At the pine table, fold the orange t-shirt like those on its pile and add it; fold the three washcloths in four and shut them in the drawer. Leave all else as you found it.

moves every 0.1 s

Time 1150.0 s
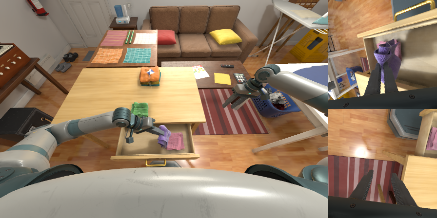C557 R602647345482598500402482500051e655571272 L496655303564577500423564501009e371615284 E500557

L499509500500500499500
L499516500
L498521500501500498500
L498523500
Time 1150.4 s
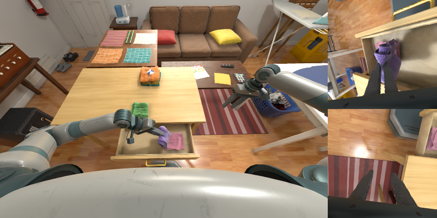C557 R602647345482598500402482500051e655571272 L496660303565576499424565500009e371616282 E500557

L498522500501500498500
L496518500
L495514500
L491512500500500498500
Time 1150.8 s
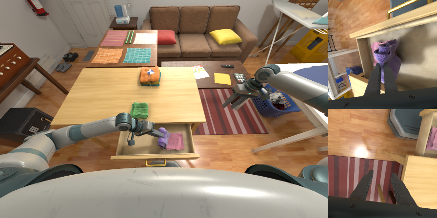C557 R602647345482598500402482500051e655571272 L495667304566575500425566500009e370618279 E500557

L489510500
L487510500e489491495
L486509500
L487508499
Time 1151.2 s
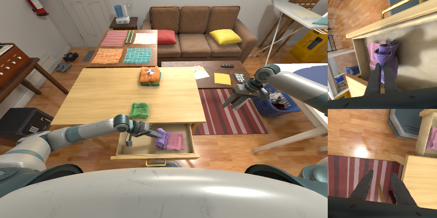C557 R602647345482598500402482500051e655571272 L492671304567575500425567500009e366616276 E500557

L486508499
L486508499
L485508499
L484507499
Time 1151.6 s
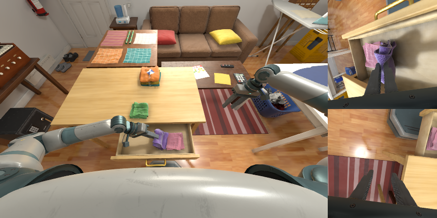C557 R602647345482598500402482500051e655571272 L487674304567575500425567500009e363613274 E500557

L485507499
L490505499
hold
hold
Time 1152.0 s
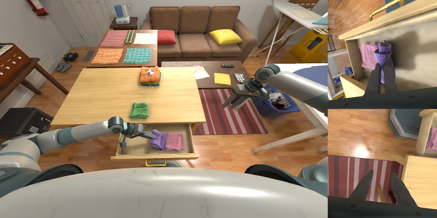C557 R602647345482598500402482500051e655571272 L483676304567575500425567500009e361612272 E500557

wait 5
L500500500
hold
hold
L500499499
hold
L499499499
L495503499
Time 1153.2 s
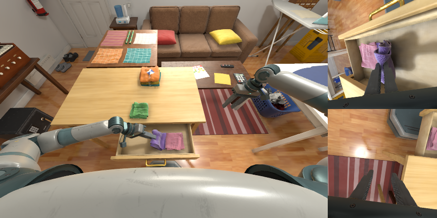C557 R602647345482598500402482500051e655571272 L483677304567575500425567500009e361612272 E500557

L490507499
L486511499
L485512499
L486513499
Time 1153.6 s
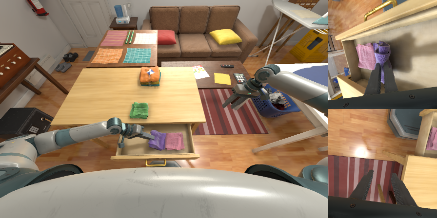C557 R602647345482598500402482500051e655571272 L479680304567575500425567500009e359610270 E500557

L487513500
L489512499
L489512500
L490513499
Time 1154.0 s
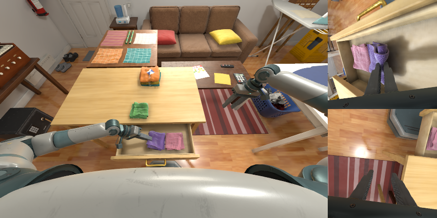C557 R602647345482598500402482500051e655571272 L475684304567575500425567500009e357609269 E500557

L490513499
L491513499
L492511499
L495509499
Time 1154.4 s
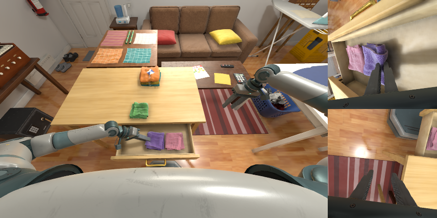C557 R602647345482598500402482500051e655571272 L472689304567575500425567500009e356609268 E500557

L496506499
hold
hold
hold
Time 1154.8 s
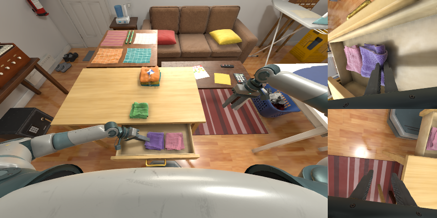C557 R602647345482598500402482500051e655571272 L471691304567575500425567500009e356609267 E500557

hold
L502498499500500500510
L503496499500500500517
L505494499
L504494500
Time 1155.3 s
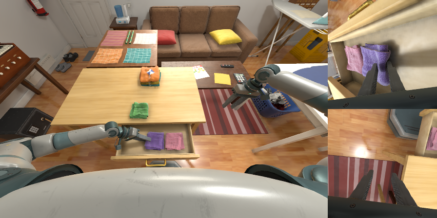C557 R602647345482598500402482500051e655571272 L472690304567575500425567500026e357609267 E500557

hold
L501497499
L497495499
L493492499
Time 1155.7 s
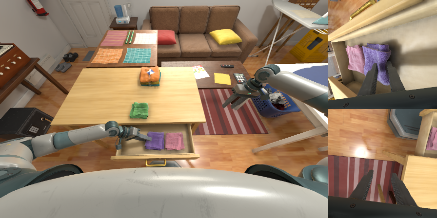C557 R602647345482598500402482500051e655571272 L473689304567575500425567500026e357609268 E500557

L488489499
L486487499
L486487499
L488488499
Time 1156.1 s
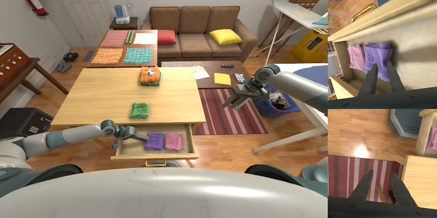C557 R602647345482598500402482500051e655571272 L469685304567575500425567500026e353605266 E500557

L492492499
hold
hold
hold
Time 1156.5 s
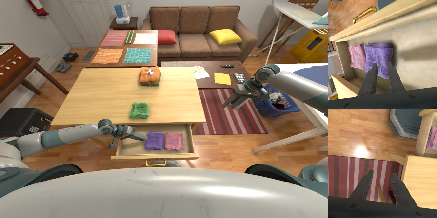C557 R602647345482598500402482500051e655571272 L467683304567575500425567500026e352603266 E500557

R489498500500500501500 L498494499500500501500
R477498500500500502500 L497488499500500502500
R466497500500500503500 L495482499500500503500
R461497501501500503500 L493479499500500504500
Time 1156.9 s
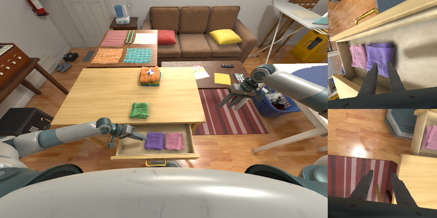C557 R594646346480598500402480500051e654573274 L466679304565576500424565500026e351601266 E500557

R458496501501500504500 L490477499500500504500
R455496501500500504500e488509520 L489477498500500505500
R452496501500500504500 L486476498500501505500
R450497501500500505500 L484475498500501506503
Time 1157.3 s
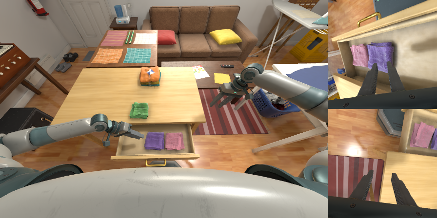C557 R579645346476597500403476500051e650576281 L461671304560580500420560500026e348597266 E500557

R448497501500500505500 L480475498500500506500
R446498501500500505500 L478475498500500506500
R445498501500500505500 L474476497500500506500
R444498501500500506500 L471476497500500507505
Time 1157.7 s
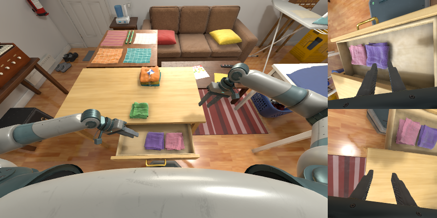C557 R560645347470595500405470501051e644581289 L454663303554584500416554500034e344589265 E500557

R443499501500500506500 L468477497500500507500
R443499502501500506500e474516525 L466479498500500507503
R443500502501500506500e473515525 L463481497500500507500
R444500501501500507500 L460483497500500507503
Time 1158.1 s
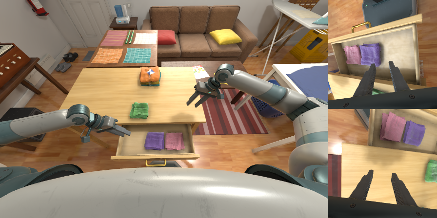C557 R541645348464593500407464500051e635587297 L442656302547588500412547500040e339579261 E500557

R444501501500500507500 L457484497500501507500
R445502501500500507500 L456486498500501507503
R446503501500500507500 L454488498500500507500
R448503501500500507500 L453490497500500507503
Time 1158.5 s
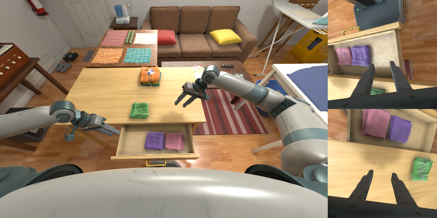C557 R522646349456590500410456501051e625593305 L426651302539592500408539501046e335567254 E500557

R450504501500500506500 L453492497500500506500
R452504501501500506500 L453493497500500506500
R454505501501500507500 L454495498500500506500
R456506501501500507500 L455496498500500506504
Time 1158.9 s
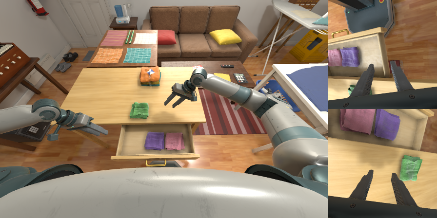C557 R505648350450586500414450500051e615599309 L410649301533594500406533501050e332557245 E500557

R459506501500500507500 L458498498500500505500
R461506501500500506500 L460499498500500505500
R464507501500500506500e477512505 L464500498500500505500
R466508500501500506500e479512503 L468500498500500504500
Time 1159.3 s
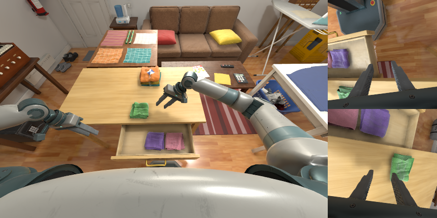C557 R492651350444583499417444500051e606604312 L396649301528596500404528501050e332550240 E500557

R470508500501501506500 L479500498
R472508500500501506500
R475508500500500506500 L497499499500500501500
R477508500500500506500
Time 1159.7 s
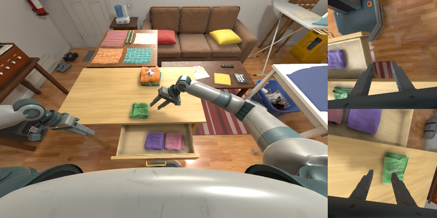C557 R482654351438579500421438501051e599609312 L392650301526596500404526501050e332547238 E500557

R480509500501500506500
R482508500501500505500
R485508500500500505500
R487508500500500505500
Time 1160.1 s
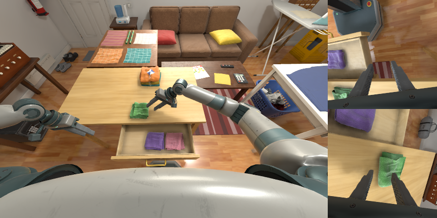C557 R476657351433575500425433500051e595613311 L392650301526597500403526501050e332547238 E500557

R489508499500500504500
R490507499501501504500
R492507499500500504500
R494506499500500503500
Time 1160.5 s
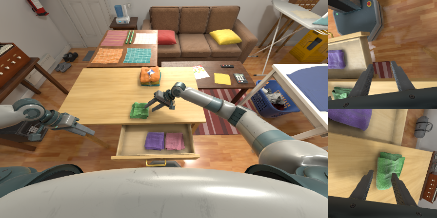C557 R472660351430571500429430500051e593616309 L392650301526597500403526501050e332547238 E500557

R497503500500500502500
hold
hold
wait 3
R502499499 L502499499
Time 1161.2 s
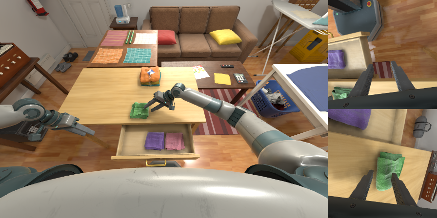C557 R471661351429571500429429500051e593617308 L392650301526597500403526501050e332547238 E500557

hold
hold
hold
R498502499
R495505499
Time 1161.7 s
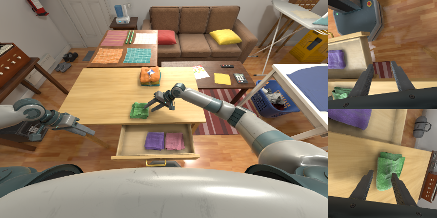C557 R472661351429571500429429500051e593617308 L393650301526597500403526501050e332548238 E500557

R493507499
R492507499
R491504499
R490502499500500500492
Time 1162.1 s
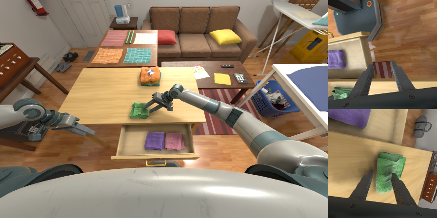C557 R469663351429571500429429500051e590618308 L392650301526597500403526501050e332548238 E500557

R491502499
R493503499500500501490
R498502499
R501502499501500501494
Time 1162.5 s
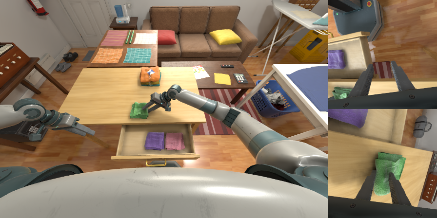C557 R467665351429571500429429501036e588619308 L393650301526597500403526501050e332548238 E500557

R503502499
R503502499500500500495
R501502499
R499502499500500500494
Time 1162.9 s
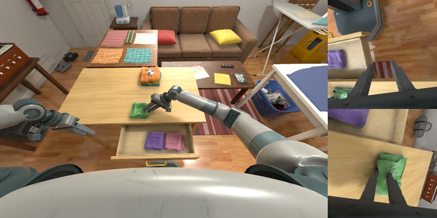C557 R467666351429570500430429500025e588620308 L393650301526597500403526501050e332548238 E500557

R498502499
R498502499500500500495
R498501499
R498501499500500500493
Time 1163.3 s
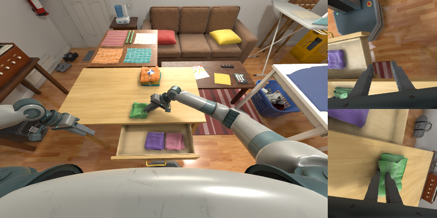C557 R466667351429571500429429500015e587620308 L393650301526597500403526501050e332548238 E500557

R498502499500500500492
R499502499500500500494
R499502499500500500494
R500501499500500500495
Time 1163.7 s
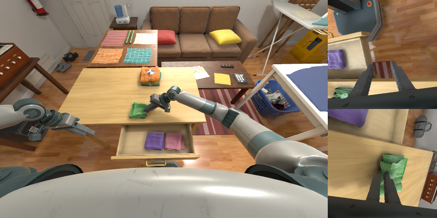C557 R465667351429570500430429500010e586620308 L392650301526597500403526501050e332548238 E500557

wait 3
R500498499500500499500
R499493499
R496485499500500498500
R494478499500500497500
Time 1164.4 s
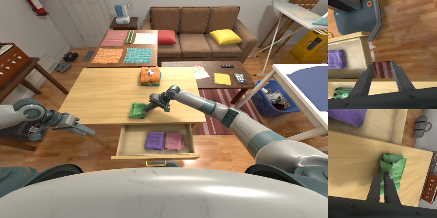C557 R465665351429571500429429500009e586619309 L393650301526597500403526501050e332548238 E500557

R492471498e493485516
R491467498500500497500
R491466498
R491467498500500498500
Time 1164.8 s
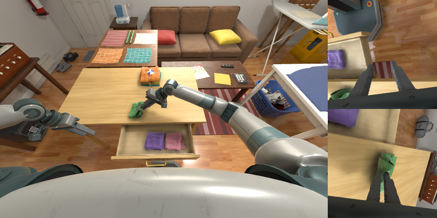C557 R461655351432573500427432500009e584614314 L393650301526597500403526501050e332547238 E500557

R491469497500500498500
R491471496500500498500
R490472494
R489472492500500499500
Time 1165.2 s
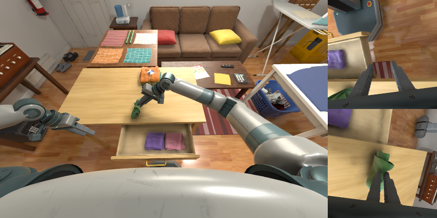C557 R458645350434575500425434500009e580610319 L393650301526597500403526501050e332547238 E500557

R489472490500500499500
R488474488500500499500
R488477486500500498500
R488481483
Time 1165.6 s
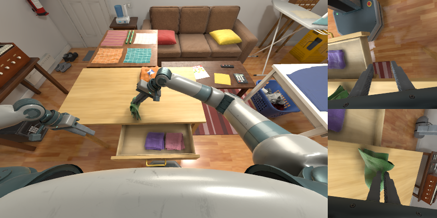C557 R454636346435576500424435500009e576606322 L393650301526597500403526501050e332547238 E500557

R489485479500500498500
R489487474
R489489466500500498500
R489491460500500498500
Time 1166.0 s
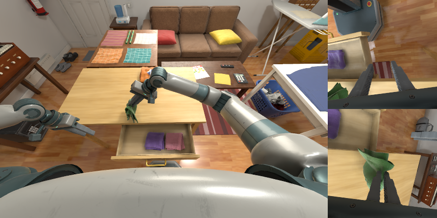C557 R450632338436577500423436501009e572605323 L393650301526597500403526501050e332547238 E500557

R488494457500500498500
R489495457500500498500e482504500
R489498458e482505499
R490500458
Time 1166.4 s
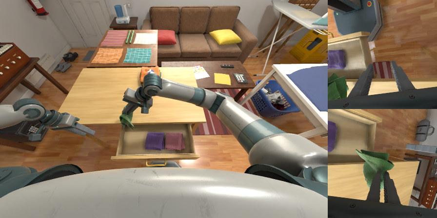C557 R445630324438579500421438501009e566607323 L393650301526597500403526501050e332547238 E500557

R490502460500500499500
R491504461
R492506467500500499500
R493508472
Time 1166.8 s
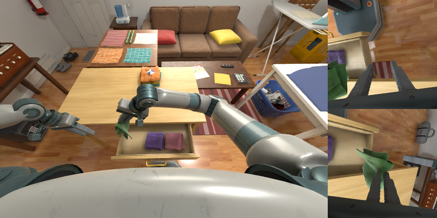C557 R442631311439579501421439501009e560611321 L393649301526597500403526501050e332547238 E500557

R494511481500499499500
R495515487
R496520491500500499500
R496524493500500499500
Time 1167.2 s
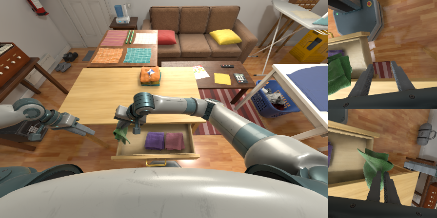C557 R439636306440580500420440500009e557614318 L393649301526597500403526501050e332547238 E500557

R497525494
R498525496500500499500
R499523498e502508493
R499523499e503507493
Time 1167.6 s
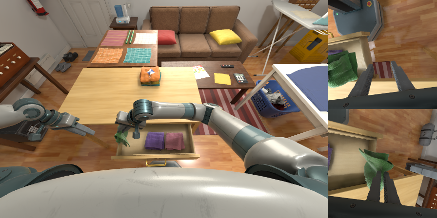C557 R438645304441581500419441500009e557618315 L393649301526597500403526501050e332547238 E500557

R500521499e503507494
R500519499
R500515499
R500511499
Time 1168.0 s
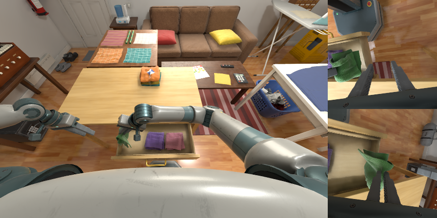C557 R438652304441581500419441500009e559621313 L393649301526597500403526501050e332547238 E500557

hold
hold
hold
hold
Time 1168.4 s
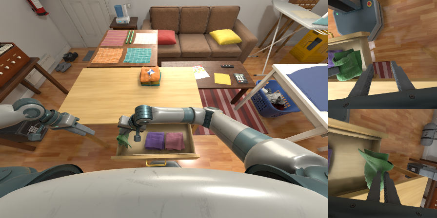C557 R438654304441581500419441500009e559622312 L393649301526597500403526501050e332547238 E500557

hold
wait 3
R500501500500500501500
R498504500500500502500
R497508500500500504500
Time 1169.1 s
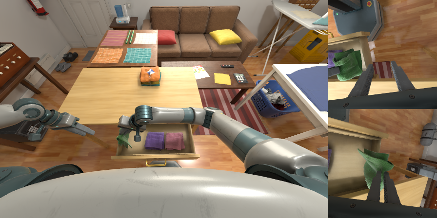C557 R437655304440580500420440500009e559622311 L393649301526597500403526501050e332547238 E500557

R496511499500500505500
R496513499500500506500
R496514499500501506500
R498515499501501506500
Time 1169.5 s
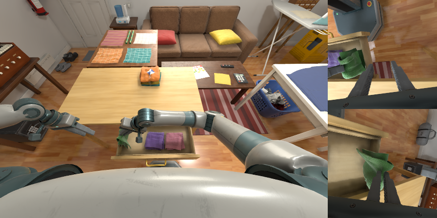C557 R436659304436577500423436500009e562626308 L393649301526597500403526501050e332547238 E500557

R501516499500500506500
R503516500500500505500
R505515499500500504500
R508511499500500503500
